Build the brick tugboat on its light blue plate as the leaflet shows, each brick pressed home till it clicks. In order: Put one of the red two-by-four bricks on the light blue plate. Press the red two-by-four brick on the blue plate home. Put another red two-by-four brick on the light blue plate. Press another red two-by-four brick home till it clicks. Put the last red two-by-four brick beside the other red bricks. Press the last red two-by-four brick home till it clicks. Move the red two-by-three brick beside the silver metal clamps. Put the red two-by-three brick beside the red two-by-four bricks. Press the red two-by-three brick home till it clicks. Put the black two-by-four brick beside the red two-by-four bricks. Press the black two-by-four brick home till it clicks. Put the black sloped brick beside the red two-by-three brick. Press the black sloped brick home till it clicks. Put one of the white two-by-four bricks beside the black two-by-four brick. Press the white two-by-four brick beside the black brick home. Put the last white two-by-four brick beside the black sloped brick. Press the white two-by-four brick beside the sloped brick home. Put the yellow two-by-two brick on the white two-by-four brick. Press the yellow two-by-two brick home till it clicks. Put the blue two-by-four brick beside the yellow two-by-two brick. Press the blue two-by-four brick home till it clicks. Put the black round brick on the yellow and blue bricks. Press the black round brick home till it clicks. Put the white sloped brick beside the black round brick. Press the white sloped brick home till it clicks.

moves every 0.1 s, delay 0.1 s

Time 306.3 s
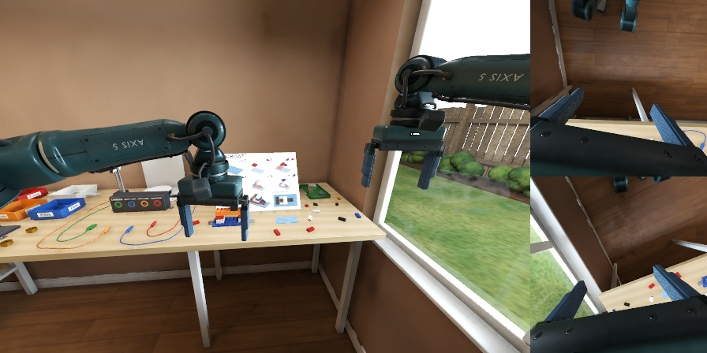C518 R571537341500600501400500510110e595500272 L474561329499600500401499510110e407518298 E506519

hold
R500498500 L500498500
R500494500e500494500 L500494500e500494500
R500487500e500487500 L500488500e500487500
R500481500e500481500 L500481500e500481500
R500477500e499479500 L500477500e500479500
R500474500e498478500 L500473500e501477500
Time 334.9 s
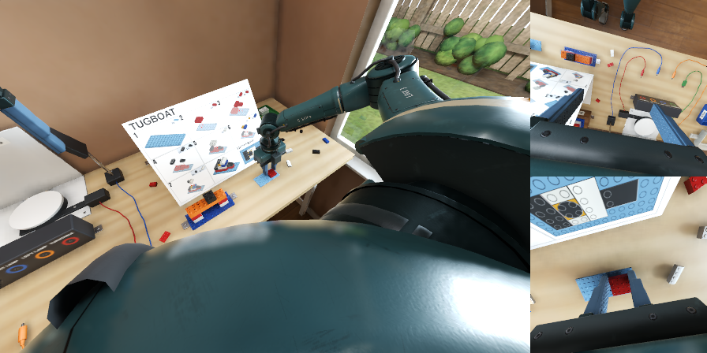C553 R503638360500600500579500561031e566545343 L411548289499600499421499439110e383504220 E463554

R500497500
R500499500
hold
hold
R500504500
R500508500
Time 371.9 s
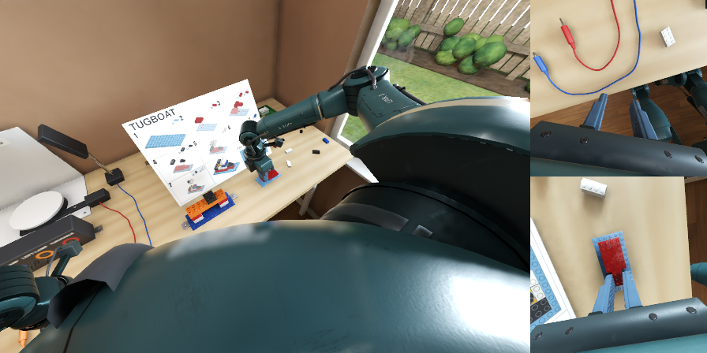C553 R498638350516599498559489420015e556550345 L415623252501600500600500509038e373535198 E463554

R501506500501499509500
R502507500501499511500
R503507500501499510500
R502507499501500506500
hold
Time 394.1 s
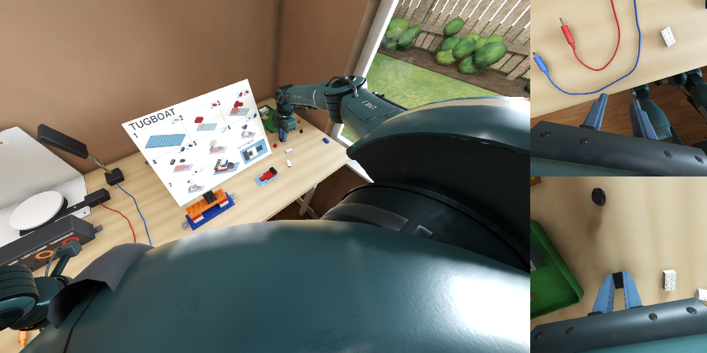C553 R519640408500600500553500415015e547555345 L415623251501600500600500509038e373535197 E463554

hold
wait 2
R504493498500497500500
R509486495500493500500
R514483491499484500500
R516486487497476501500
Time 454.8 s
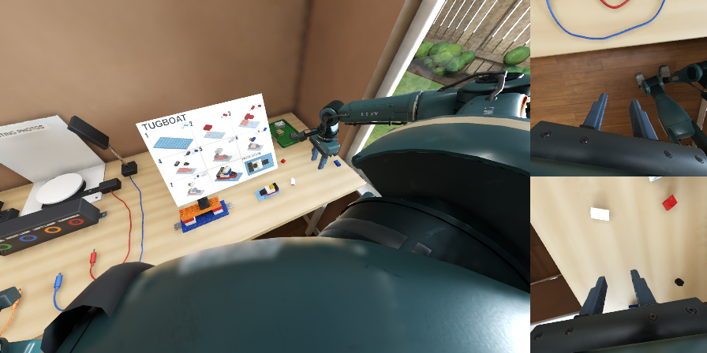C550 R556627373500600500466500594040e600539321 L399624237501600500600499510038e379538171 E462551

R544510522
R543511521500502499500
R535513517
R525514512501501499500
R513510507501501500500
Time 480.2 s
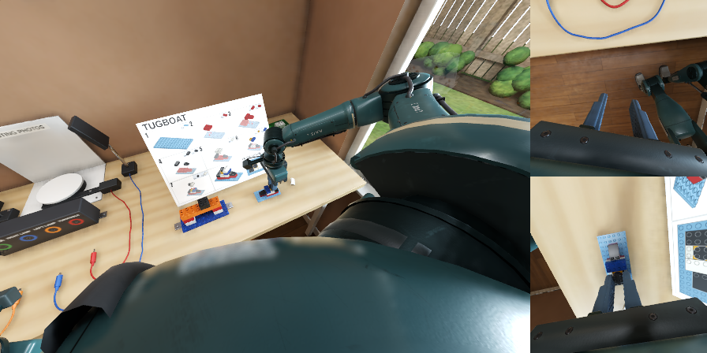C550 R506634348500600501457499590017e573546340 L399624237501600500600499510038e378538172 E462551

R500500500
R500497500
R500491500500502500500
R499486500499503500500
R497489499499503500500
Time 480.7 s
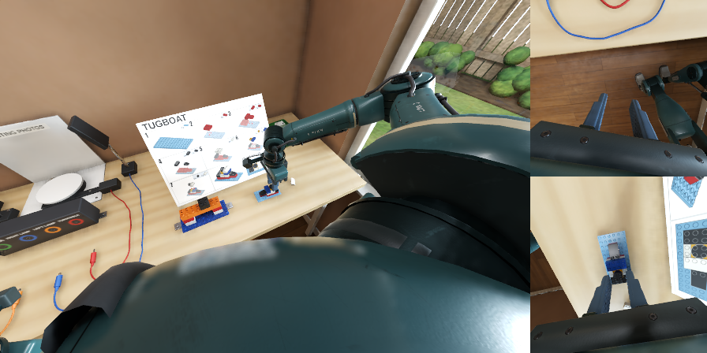C550 R506631348500600501459499591025e574545339 L399624237501600500600499510038e379538171 E462551

R496496499
hold
hold
hold
R500500500500500500475
hold
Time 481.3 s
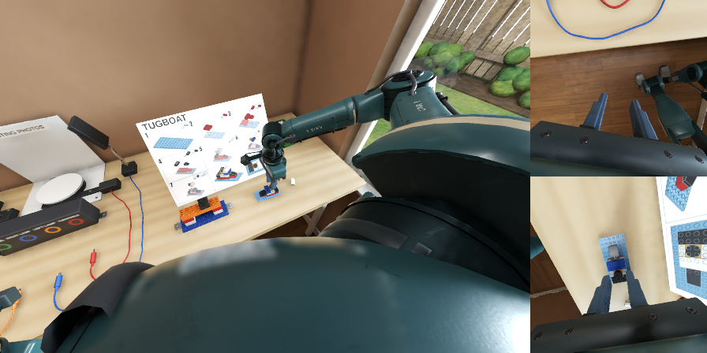C550 R505630347500600500460500592025e573545340 L399624237501600500600499510038e379538171 E462551

hold
hold
hold
hold
R500504500
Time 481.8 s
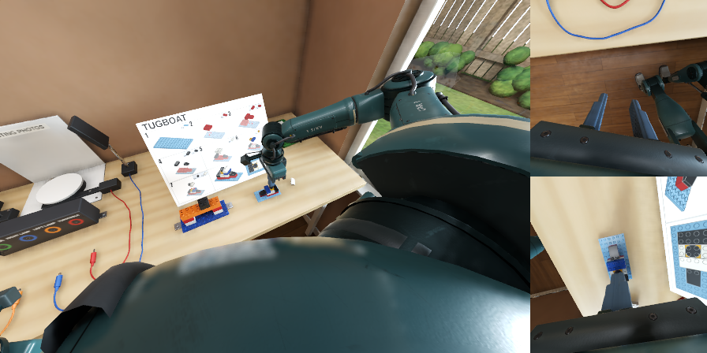C550 R505630347500600500460500592000e573545340 L399624237501600500600499510038e379538171 E462551

R500509499
R500512499499500500500
R500512500498500501500
R501514500499500501500
R501515500502500498500
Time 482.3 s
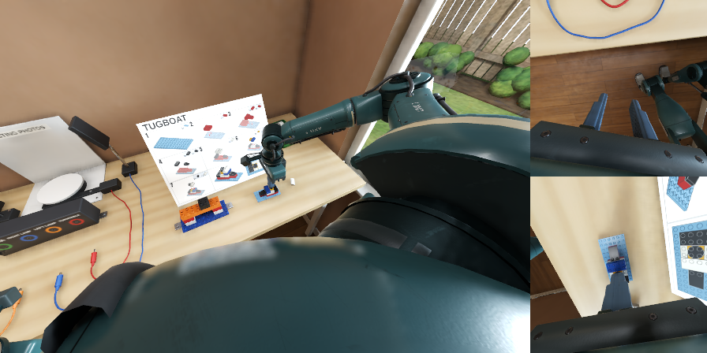C550 R504631348499600500460500592000e573546340 L399625237501600500600499510038e378538172 E462551

hold
R501516500500500499500
R501516500498500501500
hold
hold
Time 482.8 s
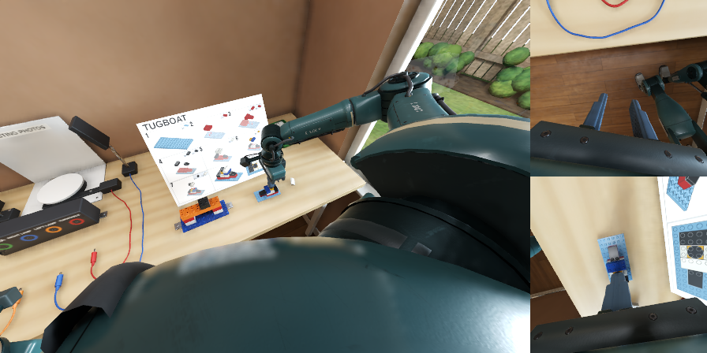C550 R504631348500600501460499592000e572546341 L399625237500600500600500510038e378538172 E462551

R501507500
R501498500
R505490502499502500500
R511483505500505501540
R524488512500511500540
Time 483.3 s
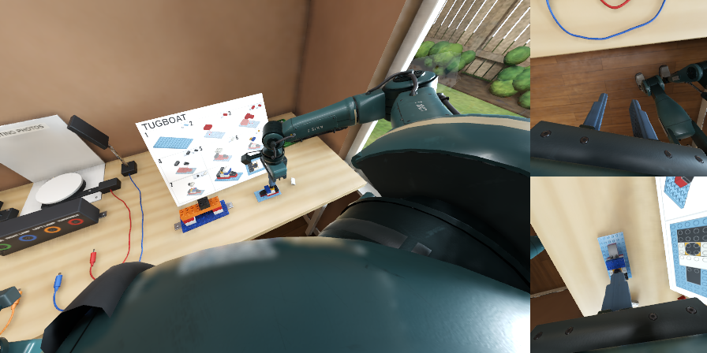C550 R507627348500600500463500593000e576544339 L399624237501600500600499510038e379538171 E462551

R537498519500517500540
R543508522500520500538
R542514520500520500500
R532519515500517500500e512498492
R522520511500514499500
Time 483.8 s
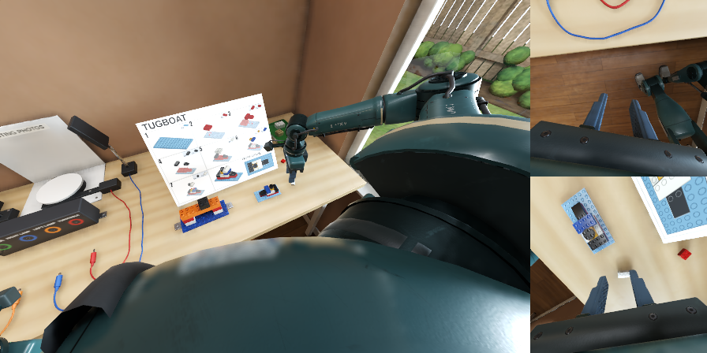C550 R526631358500600499494500600045e588543332 L399624237501600500600499510038e379538171 E462551

R511513506501508499500
hold
hold
R500500500
R500501500
R499508500
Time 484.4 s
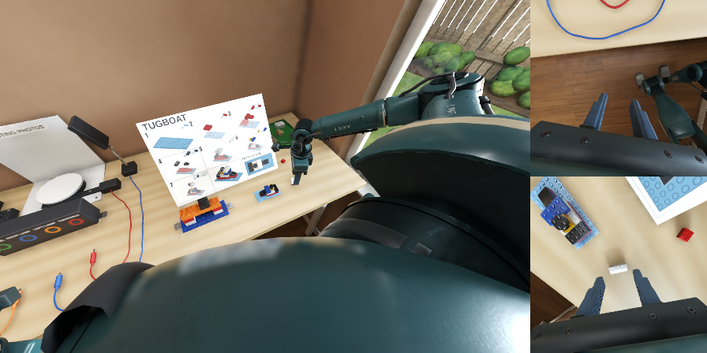C550 R529635359500600500501500600047e588543331 L399624237501600500600499510038e379538171 E462551

R499515500
R500519500
R500518501
R500511500
R500504500
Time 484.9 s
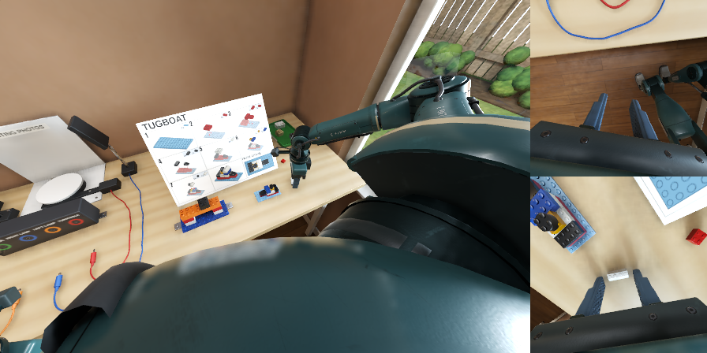C550 R528642360501600500501500600047e585545333 L399624237501600500600499510038e379538172 E462551

hold
hold
R500501500499500500500
R500499500
R500498500
hold
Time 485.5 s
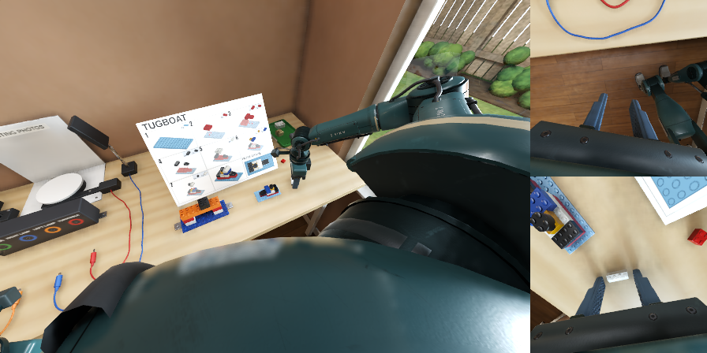C550 R528642359500600500501500600047e585545333 L399624237501600500600499510038e379538171 E462551

hold
R500500500500500500460
R500500500500500500460
R500500500500500500460
R500500500500500500465
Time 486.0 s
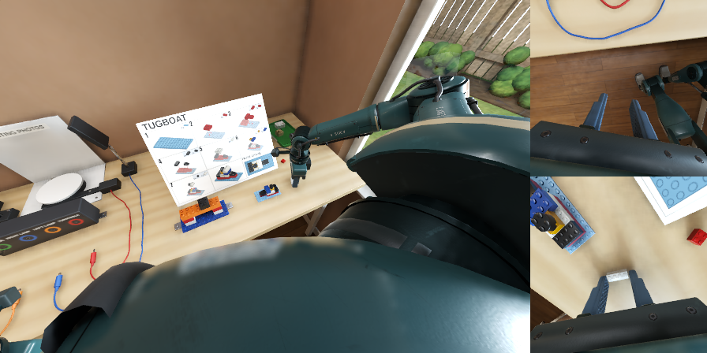C550 R528641359500600500501500600031e585545333 L399624237501600500600499510038e379538171 E462551

hold
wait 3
R499491500500503500500
R499483500500507500500
R497481499501515501500
R496485497502524501500
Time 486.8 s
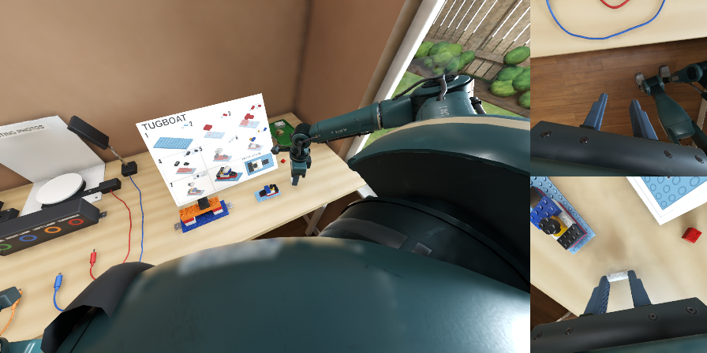C550 R528637359500600500508500600031e587543332 L399624237501600500600499510038e379538171 E462551

R493487497503530501500
R492488496503532501500
R489489496503532501500
R489490495503532500500
R488491495503533500500
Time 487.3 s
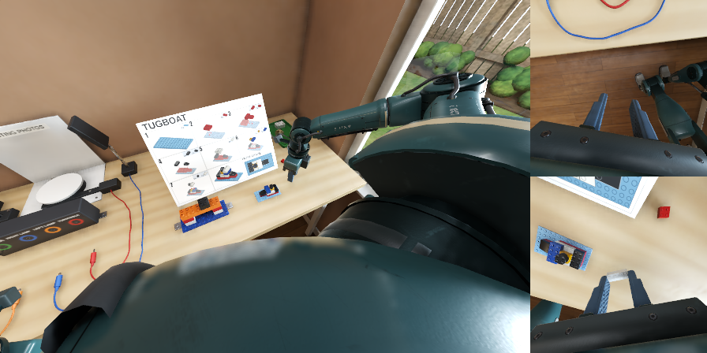C550 R524630358499600505558496581031e588543331 L399624237501600500600499510038e379538171 E462551

R488492494503533500500e492498506
R487493494503533499500
R486493494503533499500
R487495493503532498500
R487496493503532498500
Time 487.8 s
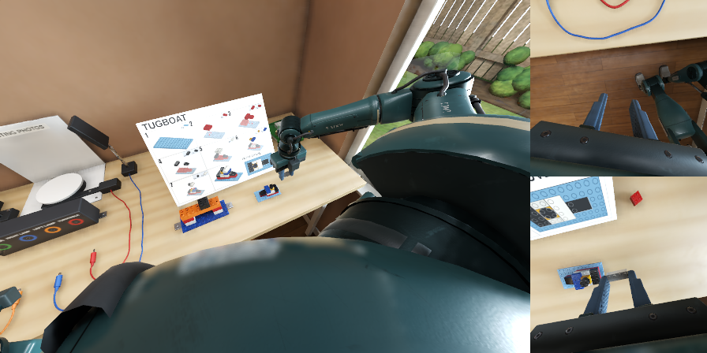C550 R517626354504599509593493535031e582543335 L399624237501600500600499510038e379538171 E462551

R486496493502533498500
R486497494502533498500
R485497494502533498500
R486498493502533497500e477502510
R486499493502533497500
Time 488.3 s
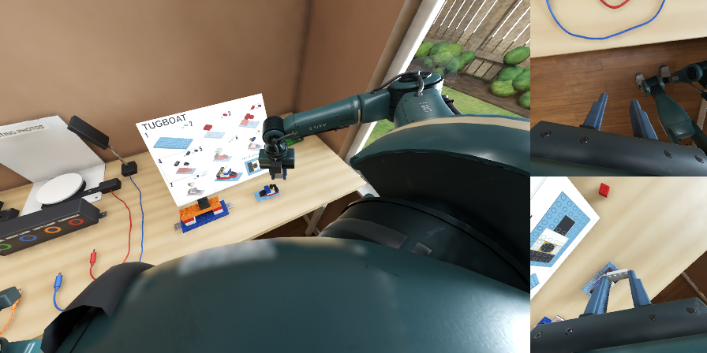C550 R510624351513599508597489477031e572545340 L399624237501600500600500510038e379538171 E462551

R486499493502533497500
R486501493501533497500
R485502493500532497500
R486504493500532497500
R488505494500531497500
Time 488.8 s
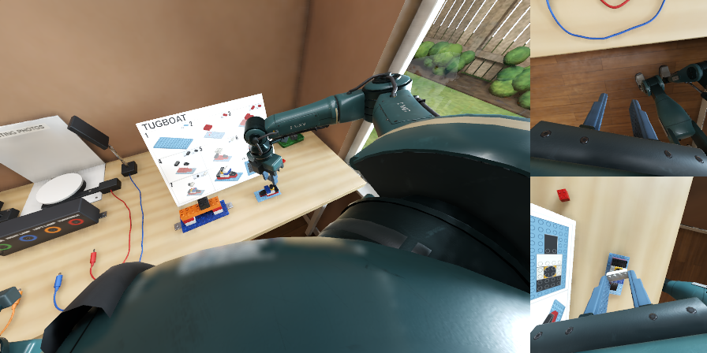C550 R503625347521598499567484427031e562549343 L399624237501600500600499510038e379538171 E462551

R491509495500525498500
R494511497500518498500
R497508499500510499500
hold
hold
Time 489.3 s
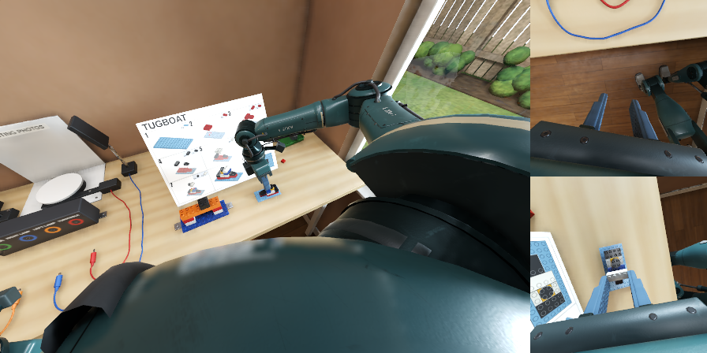C550 R499629345523597491538482409031e558551344 L399624237501600500600499510038e379538171 E462551

R500500500
hold
R500501500
R501502500500499500500
R501506500e497498501
R501510500e498501500
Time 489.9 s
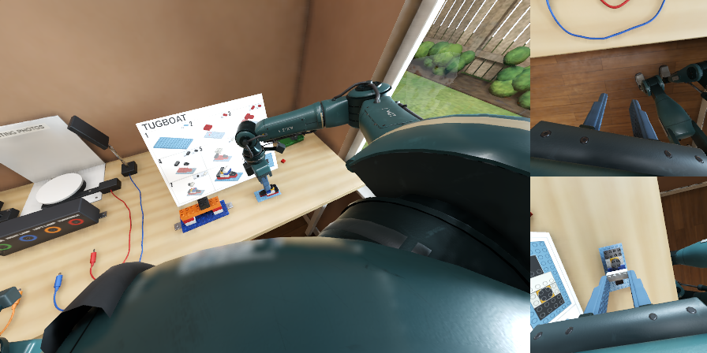C550 R500630345523597491539482410031e558551344 L399624237501600500600499510038e379538171 E462551

R500509500e498502500
R500507500
hold
hold
hold
R500501500500500503500
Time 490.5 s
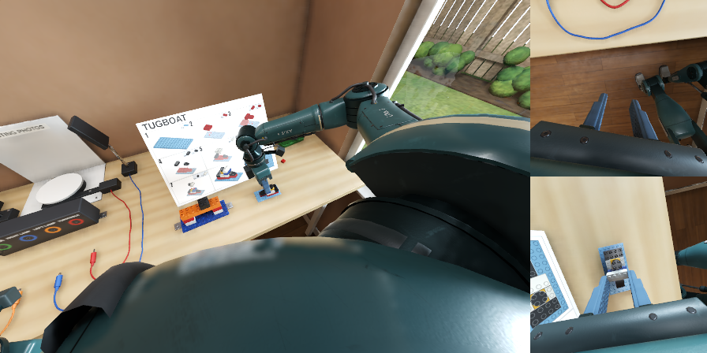C550 R499632346523597491539483410031e557552344 L399624237501600500600499510038e379538172 E462551

R500500500501501506500
R501500500501501505500
R502500499
R502500499500500502500
hold
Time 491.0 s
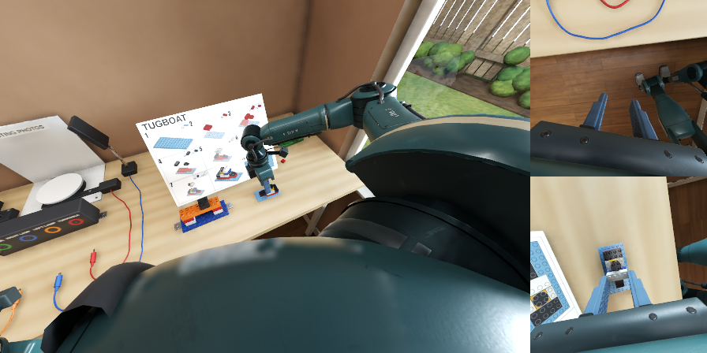C550 R500633345516598492539486409031e561552343 L399624237501600500600499510038e379538171 E462551

R502500500501500500500
R502500500502500498500
R502501499502500498500
R501503499502500500500
R501505500502500505500
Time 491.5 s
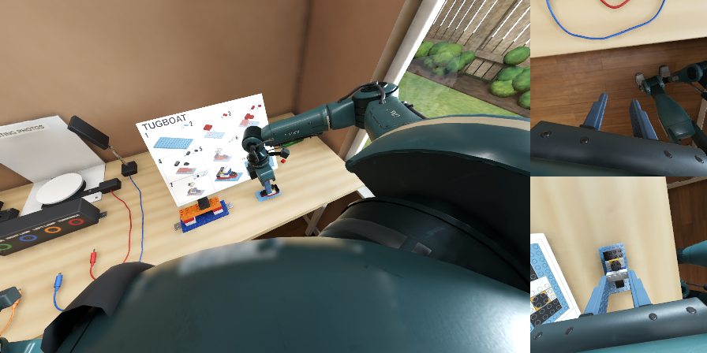C550 R501633345517598495539489409031e561552343 L399624237501600500600499510038e379538172 E462551

R501506499503501510500
R501507499503501512500
R501507499503500511500
R501507499501500506500
hold
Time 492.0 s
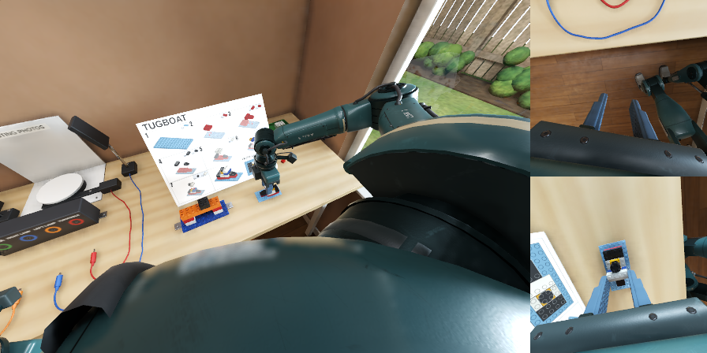C550 R500633345500600500539500408031e570551340 L399624237501600500600499510038e378538172 E462551

hold
R501504500500500500510
R500501500
R500500501
R499499500
R500494500
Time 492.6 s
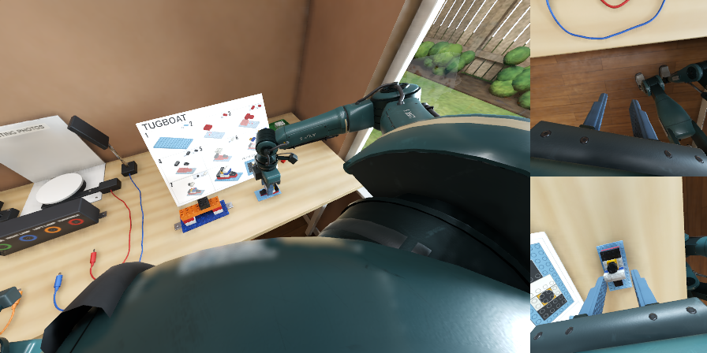C550 R501633345500600501539500408041e571551340 L399624237501600500600499510038e379538171 E462551

R499488499
R496490498
R492496497
R493500498499500500500
hold
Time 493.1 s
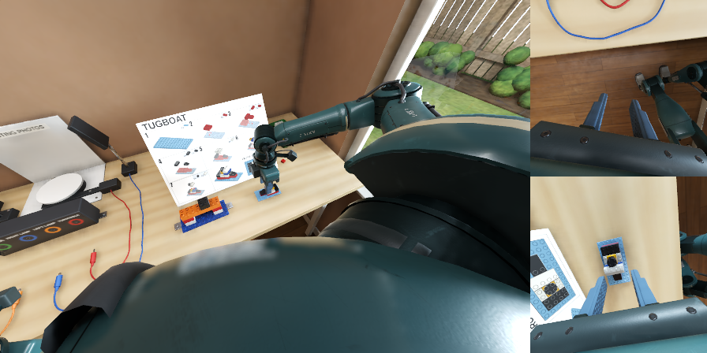C550 R499630344500600500539500408041e569550340 L399624237501600500600499510038e379538171 E462551

hold
R501500499500500500472
hold
R500501500
hold
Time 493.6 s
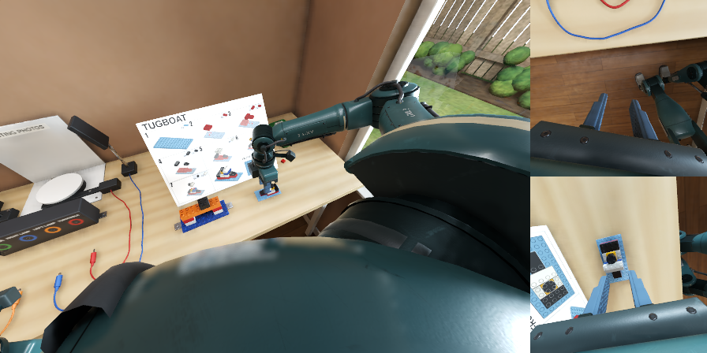C550 R498630344500600500539500408023e569550340 L399624237501600500600499510038e379538171 E462551

hold
hold
hold
R500504500
R500508500
R501510500
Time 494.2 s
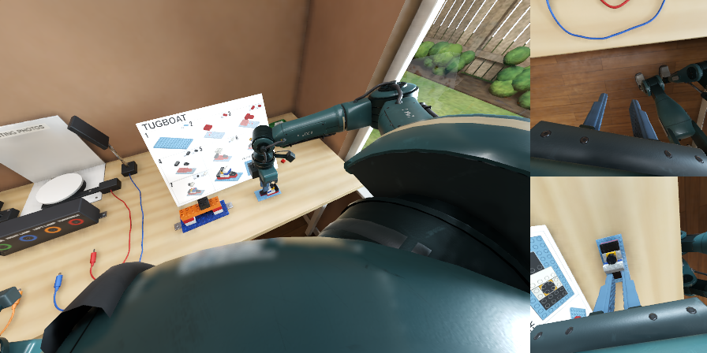C550 R498631344500600500539500408013e569551340 L399624237501600500600499510038e379538171 E462551

R500510500
R500511500
R502514500
hold
hold
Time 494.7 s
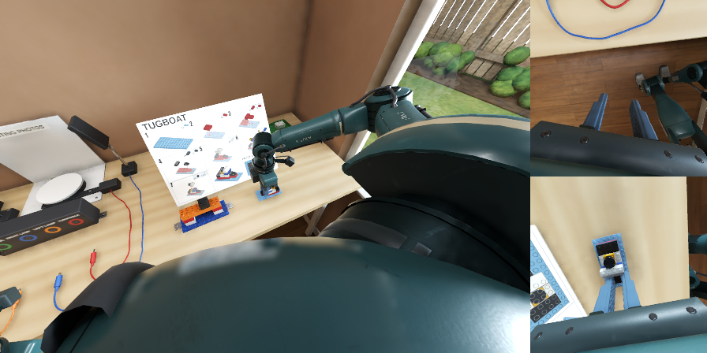C550 R498636344500600500539500408013e568553340 L399624237501600500600499510038e378538171 E462551

R500495500
R499488500
R499484501
R501486501
R506492502
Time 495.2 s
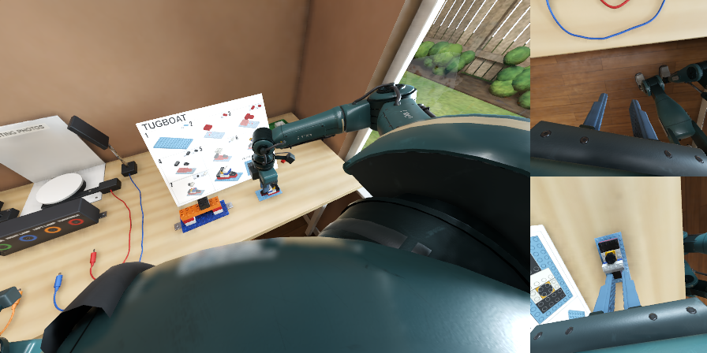C550 R499631344500600500539500408013e570551340 L399624237501600500600499510038e379538172 E462551

R509498504
R507505503
R503510501
R501512500501500499500e494501502
R500516500502500499500
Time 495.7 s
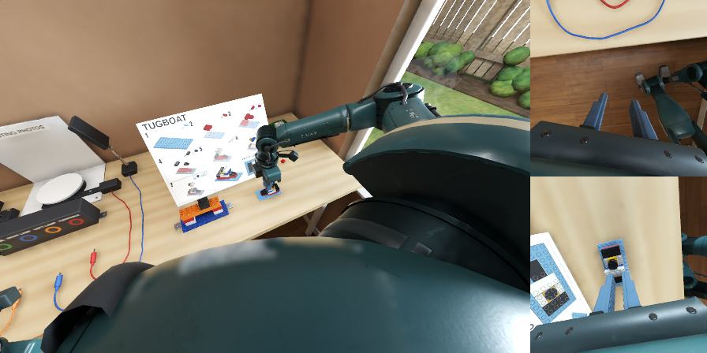C550 R501631346501600501539501408013e571550340 L399625237501600500600499510038e378538172 E462551

R500516500499500501500
R500516500495500503500
R500516500496500502500
R500517500500500500500
hold
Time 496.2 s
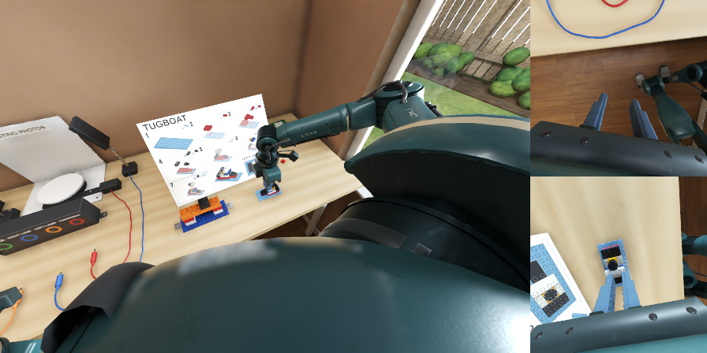C550 R501631346500600501539500408013e571550341 L399625237501600500600499510038e378538173 E462551

hold
hold
R500508500
R500498500
R500486499
R501473497
